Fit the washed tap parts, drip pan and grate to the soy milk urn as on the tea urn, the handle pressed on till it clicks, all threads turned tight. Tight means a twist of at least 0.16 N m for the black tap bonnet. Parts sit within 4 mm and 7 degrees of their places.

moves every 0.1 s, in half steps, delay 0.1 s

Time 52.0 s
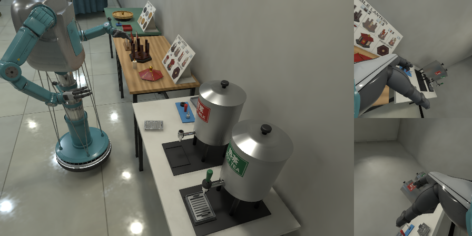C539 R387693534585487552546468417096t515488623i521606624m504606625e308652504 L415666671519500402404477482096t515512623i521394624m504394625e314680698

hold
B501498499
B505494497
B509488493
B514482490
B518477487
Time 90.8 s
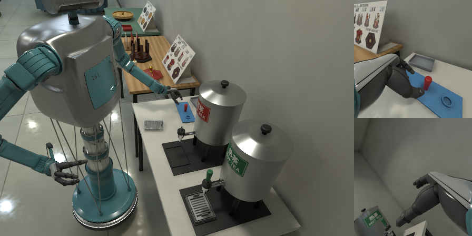C539 R423693393599487510505468405096t515488623i521606624m504606625e338652399 L527742592563573474462500408032t515485625i515421626m507457574e427670592

L535520493t500495500i500506500
L537520490t500495500i500507500
L532518489t500496500i500508500
L528514488t500496500i500508500
L520510490t500496500i500508500
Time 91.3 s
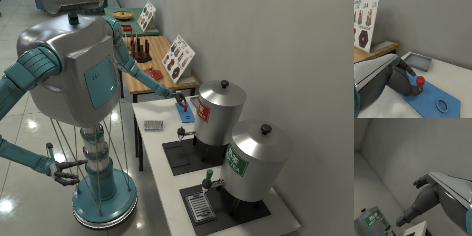C539 R423693393599487510505468405096t515488623i521606624m504606625e338652399 L536747589562574475463501407019t515478625i515432626m507457574e436673585

L515506494t500495500i501508500
Lt500495500i501508500
L502502499t500498500i501504499
Lt500493498i501509497
Lt501485496i502515494m500500497
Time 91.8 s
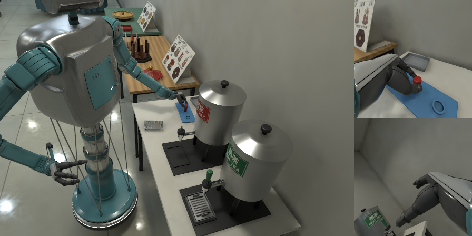C539 R423693393599487510505468405096t515488623i521606624m504606625e338652399 L538748589563574475463501407013t515476625i516439626m507457574e439674583

Lt502480494i503519493
Lm500500497
Lm500500497
Lm500500497
Lm500500497
hold
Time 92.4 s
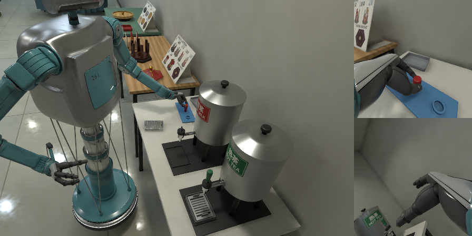C539 R423693393599487510505468405096t515488623i521606624m504606625e338652399 L538748589562574475463501407011t516474624i516440626m507456568e439674583

L500494500m500500497
L500482500
L499466498500502500500m500500497e490486532
L497450490500504500500e485478545
L494440471498510501500e481476545
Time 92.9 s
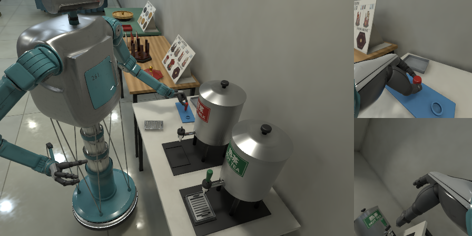C539 R423693393599487510505468405096t515488623i521606624m504606625e338652399 L538741588562574475462501408011t516474624i516440626m507456564e436671589

L491436444499514502500m500499499e481478536
L488438425498518501500e485482527
L485444415498520501500e489486522
L485446415498520501500e496490516
L487448414498520501500e501492512
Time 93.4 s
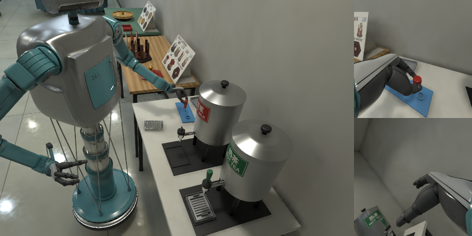C539 R423693393599487510505468405096t515488623i521606624m504606625e338652399 L534726568557574465448499415012t516474624i516440626m507455563e433667596

L487450414498522501500e506492509
L487450412498522501500e512494505
L489450412498522501500
L489450412496522501500
L488452410496524501500
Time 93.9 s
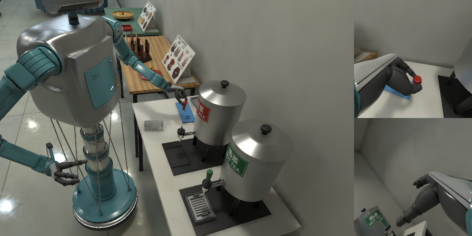C539 R423693393599487510505468405096t515488623i521606624m504606625e338652399 L530712545548574453432497426012t516474624i516440626m507455563e436666596

L490454409498524501500e528504488
L490454409498522501500e533506483
L488454410498522501500e533508477
L486456409498522501500e531510471
L486456409498522501500e534512464
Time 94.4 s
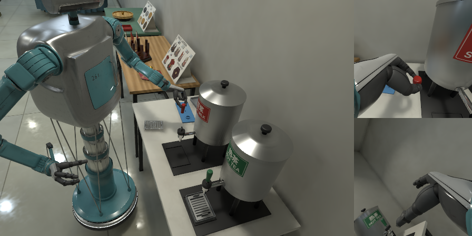C539 R423693393599487510505468405096t515488623i521606624m504606625e338652399 L527700520537574443419496442012t516474624i516440626m507455563e443668590

L485456407498520501500e534514458
L483458407496520501500e535516453
L485462407496520501500e535514447
L489470408499518502500e534514441
L494480417500514500500e529510440
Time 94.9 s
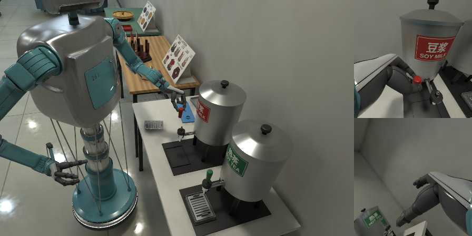C539 R423693393599487510505468405096t515488623i521606624m504606625e338652399 L522690495526573436410494457012t516474624i516440626m507455563e452672577

L501496434500510500500
L505506457498506501500
L503504481
hold
hold
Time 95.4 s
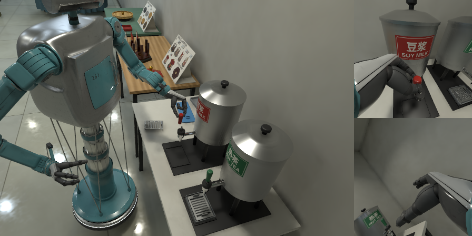C539 R423693393599487510505468405096t515488623i521606624m504606625e338652399 L523690485523573435408494461012t516474624i516440626m507455563e455674569

hold
L506502490
L511502478
L511502472
L510502477
L507502486
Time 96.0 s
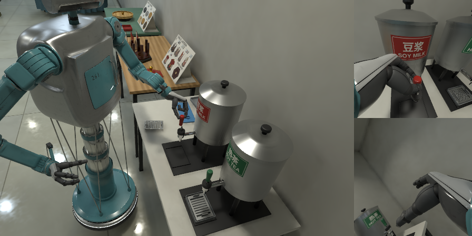C539 R423693393599487510505468405096t515488623i521606624m504606625e338652399 L524690481523572435408494461012t516474624i516440626m507455563e457674565

L503506495
L502510499
L500514500
L500516500
L498522501
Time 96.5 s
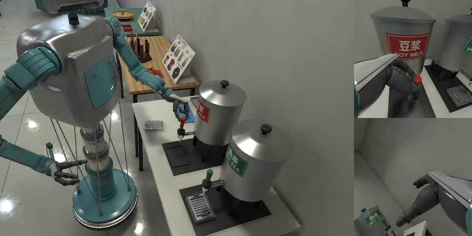C539 R423693393599487510505468405096t515488623i521606624m504606625e338652399 L525691479523572435408494461012t516474624i516440626m507455563e457674563

L498522501
hold
Lt500490497i502509496
Lt500492498i501508497
Lt498504503i498494504m499501511
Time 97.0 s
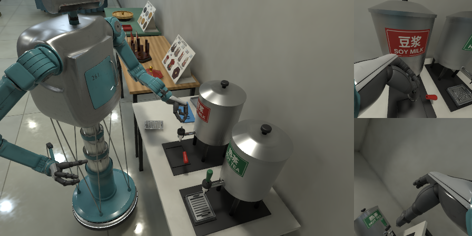C539 R423693393599487510505468405096t515488623i521606624m504606625e338652399 L525694479523572435408494461000t517463621i519452622m507455563e456675563

Lt499503503i498495504
Lt499500502i499498502
L500500500t499496501i500502500
Lt500494500
Lt500494500
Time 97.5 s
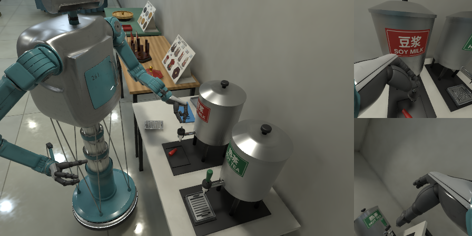C539 R423693393599487510505468405096t515488623i521606624m504606625e338652399 L525694479523572435408494461000t515464625i517448626m506457574e456675563

Lt501496499i501504499
Lt501490496i502511496m500500498
Lt501492497i502509497m500500497
Lt500496499i500504499m500500497
Li500503499m500500497
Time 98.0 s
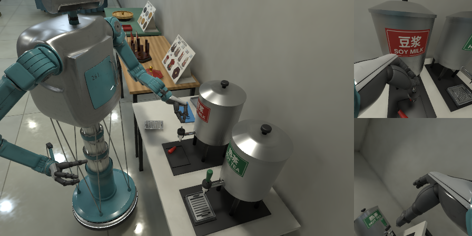C539 R423693393599487510505468405096t515488623i521606624m504606625e338652399 L525694479523572435408494461000t515460624i517450625m506456572e456675563

Lm500500497
Lt501496498i501502499
hold
Lt500497499i500501500m500500501
Lt500496499
hold
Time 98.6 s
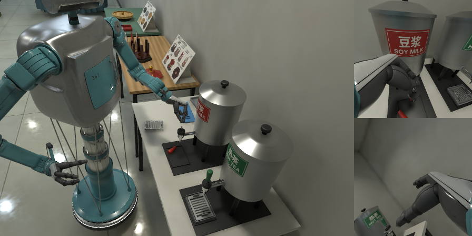C539 R423693393599487510505468405096t515488623i521606624m504606625e338652399 L525694479523572435408494461000t515462624i517451625m506456569e456675563

Lt501495498i501502499
L493502506502502499500t500497499i501500500
L480508520506504498500t500508500i499489502m500500502
L465518532514510496500t500521501i498474502m500500504
L454530537522516496500t500524500i498471501m500500504
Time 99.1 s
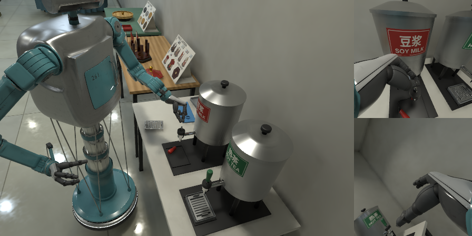C539 R423693393599487510505468405096t515488623i521606624m504606625e338652399 L522696482522574437407496463000t515465624i517446626m506456571e454675568

L451538534528520495500i498477499
L453546525529522494500i499490498
L454550514531524494500e497492526
L458554505531524494500
L464556497529522494500
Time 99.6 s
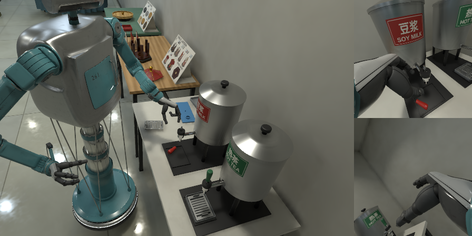C539 R423693393599487510505468405096t515488623i521606624m504606625e338652399 L511706489516586452402508480033t515486624i515420626m506456574e451673575

L468558490529522494500t500499500i500501500
L471556485531522494500
L474556480531522494500
L477556477529524494500
L479556475529524494500e513506463
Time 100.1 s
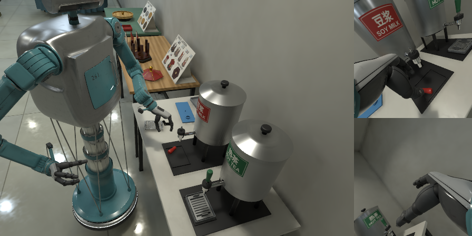C539 R423693393599487510505468405096t515488623i521606624m504606625e338652399 L502723487515596477402517506033t515486624i515421626m506456574e451675570

L481556474529522494500
L483556474529522494500
L484558473529522494500
L487560475531522494500
L501548481531522494500
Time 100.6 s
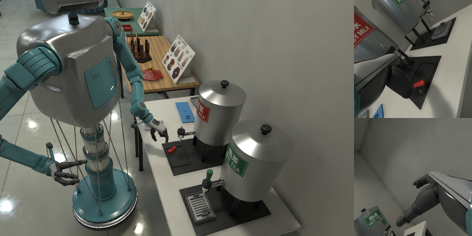C539 R423693393599487510505468405096t515488623i521606624m504606625e338652399 L497739481518598501407517531032t515486624i515421626m506456574e452677557

L527524493529522494500
L547500506528524495500
L556484516528522495500e549476499
L553486519526518495500
L542504516520514497500
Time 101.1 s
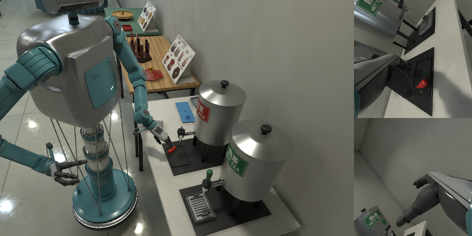C539 R423693393599487510505468405096t515488623i521606624m504606625e338652399 L507741482527594523416511553032t515486624i515421626m506456574e462673553

L525516508510508497500
hold
L502502499500500500500
hold
hold
L502520499500502500500t500495500i500505500
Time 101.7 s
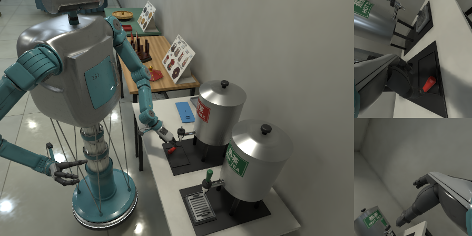C539 R423693393599487510505468405096t515488623i521606624m504606625e338652399 L511743484529592528419508558032t515486624i515421626m506456574e463673551

L501538498
L501548498499502498500i500506500
L503548495t500496500i500506500
L501546498t500496500i500506500
L501538498i500506500
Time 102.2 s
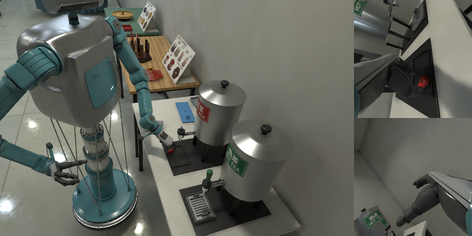C539 R423693393599487510505468405096t515488623i521606624m504606625e338652399 L512752483530591528420508559024t515481624i515427626m506456574e461674546

L501528498t500496500i500506500
L501520498t500496500i500506500
Lt500496500i500507499
Lt501496500i500507499
Lt502496500i501506500
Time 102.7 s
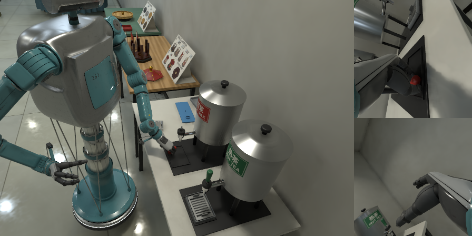C539 R423693393599487510505468405096t515488623i521606624m504606625e338652399 L513759483530591528420508559014t513475624i515436626m506456574e459674541

L500502500t502494499i501506499
Lt503487497i502512496m500500497
Lt504481495i503517493
Lm500500497
Lt504480495i503517494m500500497
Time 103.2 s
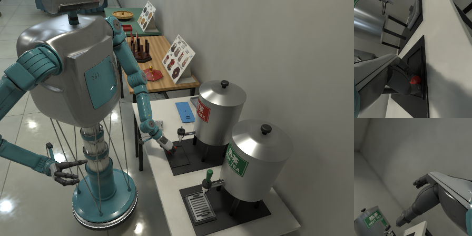C539 R423693393599487510505468405096t515488623i521606624m504606625e338652399 L513759483530591528420508559011t513474624i517440625m506456571e459674541

Li502517494m500500497
Lm500500497
L500496500
L500484500m500500497
L496464501498498499500t503486496i501513495m500500497
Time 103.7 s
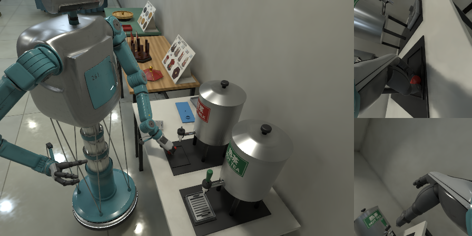C539 R423693393599487510505468405096t515488623i521606624m504606625e338652399 L512759483530591528420508559010t514473624i516440626m506456568e459674541

L486440502490494501500t502491498i500508498m500500497e510498551
L466430503483492505500t502490497i501509497m500500497e503500565
L442434501473488507500t502488497i502511497m500499498e485504568
L436436503469484506500t501486497i502514496e474508565
L450434507467482507500t501484496i502515495e475504561
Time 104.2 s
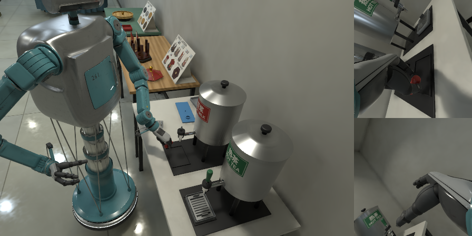C539 R423693393599487510505468405096t515488623i521606624m504606625e338652399 L505745483526595517416513553011t515473624i516439626m506456563e459674555

L474432511465484507500t502482495i503517494e483498559
L498432515465484507500t502481495i503519493e492492556
L513436517467482507500e497488551
L521442517467482507500
L525446516465484507500t502483495i503516494
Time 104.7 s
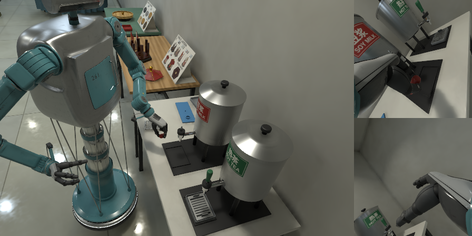C539 R423693393599487510505468405096t515488623i521606624m504606625e338652399 L500725485519597488408522532011t515473624i515439626m506455563e455673572

L528450517464484506500t501489497i502511496
L529454517466484505500t501491498i502509497
L529456517467484507500
L527458515465484507500
L526458514465484507500e495490526
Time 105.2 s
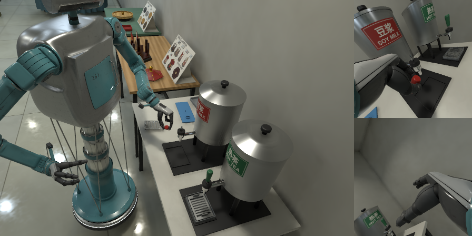C539 R423693393599487510505468405096t515488623i521606624m504606625e338652399 L507712488517590460403522511012t514474624i516439626m506455563e453670581

L526460512467484507500e494490522
L526460512466484505500e490494517
L523462510467484507500
L523462508465484507500
L522460506465484507500
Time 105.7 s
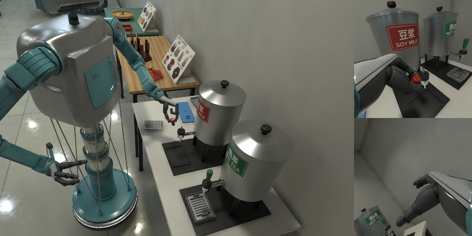C539 R423693393599487510505468405096t515488623i521606624m504606625e338652399 L514701490519575436402516490012t514474624i516439626m506455563e451668586

L522460504467482507500
L522460498466482505500
L524464489466484505500
L522476482471486506500
L520494474480490503500e497518468
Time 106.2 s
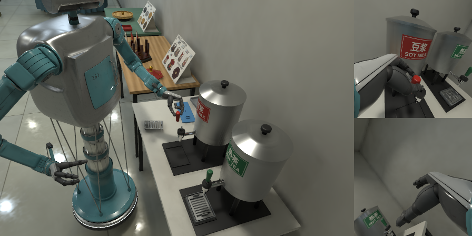C539 R423693393599487510505468405096t515488623i521606624m504606625e338652399 L520690489526553419404504472012t514474624i516439626m506455563e446672582

L514504475488494501500e500512471
Le500506484
hold
hold
hold
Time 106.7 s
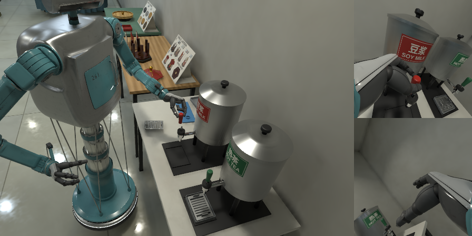C539 R423693393599487510505468405096t515488623i521606624m504606625e338652399 L523690485528547416405500468012t514474624i516439626m506455563e446674578

L505500488
L508500475
L509500471
L508500475
L504504484
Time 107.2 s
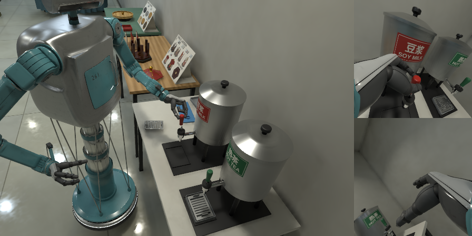C539 R423693393599487510505468405096t515488623i521606624m504606625e338652399 L524690481528547416405500468012t514474624i516439626m506455563e448675573

L502506493
L500510500
L500514500499500502500
L500516500
L500518500t500491498
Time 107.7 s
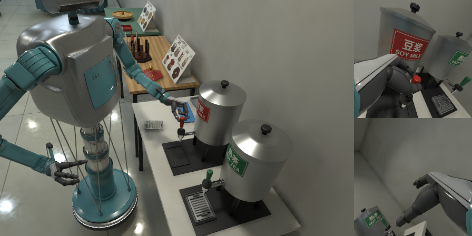C539 R423693393599487510505468405096t515488623i521606624m504606625e338652399 L525692479528547416405500468012t515474624i516439626m506455563e447676572

L499518502502500499500t499489497i501510497
Lt499487497i501512497
L500500500t500492498i501508498
hold
hold
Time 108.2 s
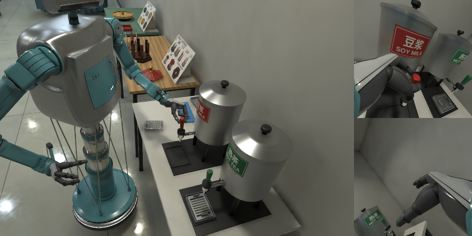C539 R423693393599487510505468405096t515488623i521606624m504606625e338652399 L525695479528547416405500469010t514472624i516440626m506455563e446676571

Lt500496499i500504499
L500502500t500499500i499500500
Lt500501500i500499500
L500500500t500501500i500498500
L500488500t500502500i500498500
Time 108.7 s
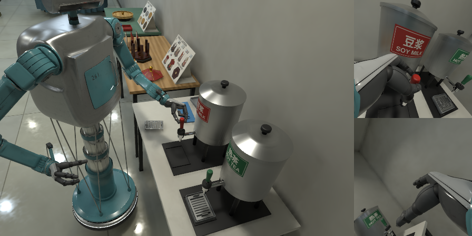C539 R423693393599487510505468405096t515488623i521606624m504606625e338652399 L525695479528547416405500469012t514474624i516438626m506455563e446676571

L500476500t500503500i500497500
L496470499t501507500i500490500m500502503
L489470499t501505500m500502505
L480478495t501502500i499494499m500501508e500498506
L473490493t501499500
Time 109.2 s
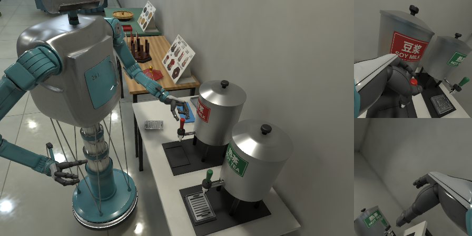C539 R423693393599487510505468405096t515488623i521606624m504606625e338652399 L523688479528547416405500468022t514480624i516429626m506457567e447676572

L476498494m500499505
L482502495m500500502
L489502497m500500502
Lm500500502
hold
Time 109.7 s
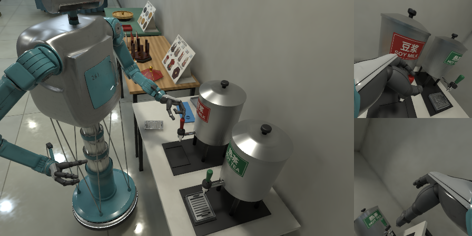C539 R423693393599487510505468405096t515488623i521606624m504606625e338652399 L518688478528547416405500469021t515479624i515428625m506457573e445676572

hold
L505504503
L508506506
L506508507
L501510502
L498512499
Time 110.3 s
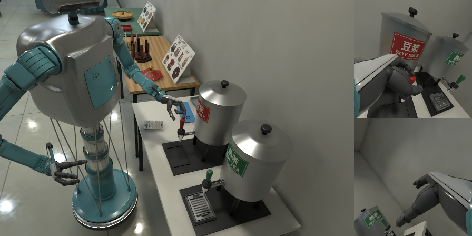C539 R423693393599487510505468405096t515488623i521606624m504606625e338652399 L519689479528547416405500469021t515479624i515428625m506457574e445676573

L497512497
L495514497
L495514495i499500501
L495520497
L498526501i498500500
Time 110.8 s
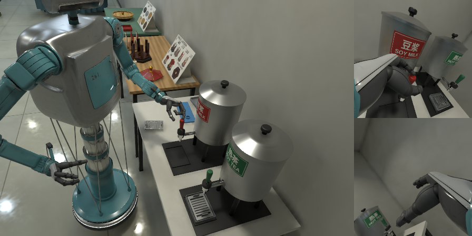C539 R422693393599487510505468405096t515488623i521606624m504606625e338652399 L519690478528546416405501469021t515479624i517428626m506457574e443677571

L499528502501500504500
hold
L498516501i495500500
L498502501
L496486499i496500500
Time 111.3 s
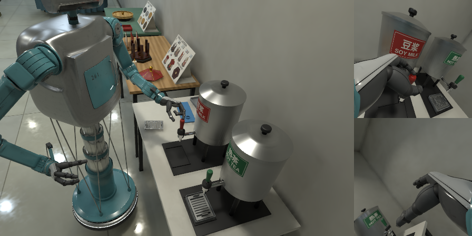C539 R422693393599487510505468405096t515488623i521606624m504606625e338652399 L519690478529545416405502469022t515479624i517427626m506457574e443677572

L493472498i496500500e519494507
L486456493i498501500
L477450492i500501500
L470450489i501501499
L468458490
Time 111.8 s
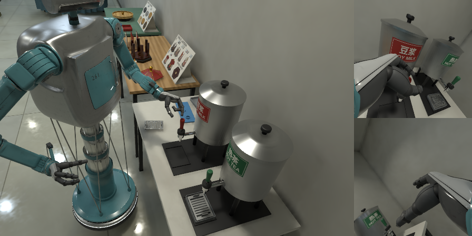C539 R423693393599487510505468405096t515488623i521606624m504606625e338652399 L515681477528547416405500469022t515479624i514427626m506457574e445677571

L479476493i501500500
hold
hold
L500500500
hold
L506494509
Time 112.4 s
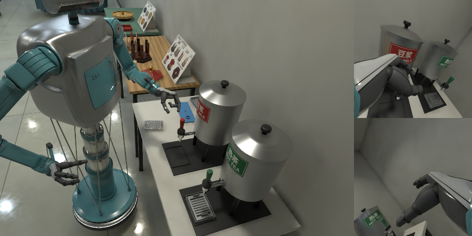C539 R423693393599487510505468405096t515488623i521606624m504606625e338652399 L511676475528547416405500469022t515479624i515427626m506457574e444677570

L516482522502500501500
L530470542504500501500e538474540
L539458560506502500500
L547452572511500501500
L546448577511500503500
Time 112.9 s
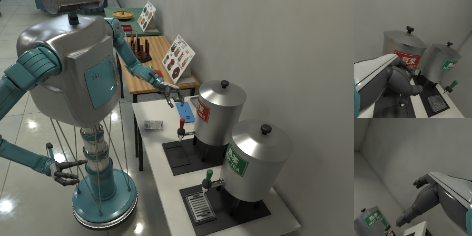C539 R423693393599487510505468405096t515488623i521606624m504606625e338652399 L518669486527550418405500469022t515479624i515427626m506457574e453670581

L544448579511500503500e541436568
L543450582513500501500e536428571
L541452582513502501500
L538454585513502503500
L534454588513500503500
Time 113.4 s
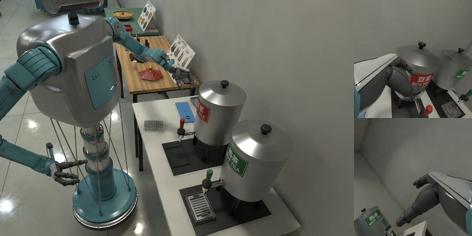C539 R423693393599487510505468405096t515488623i521606624m504606625e338652399 L529656507525559424405502470022t515479624i515427626m506457574e461651599

L527460592513500503500
L518468588511500501500e478400570
L509474580511500501500e473398561
L503480574509500502500
L501482564509500502500e467418538
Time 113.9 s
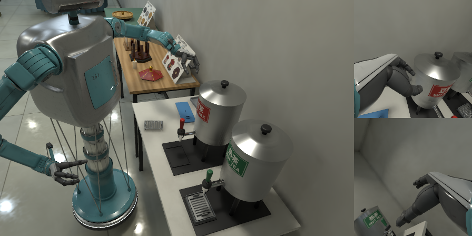C539 R423693393599487510505468405096t515488623i521606624m504606625e338652399 L534647530524568431405504470022t515479624i515427626m506457574e455625616

L498484552509500502500e470472519
L499486548507500502500
L499486550506500500500
L497480567508500500500
L496474586511500501500
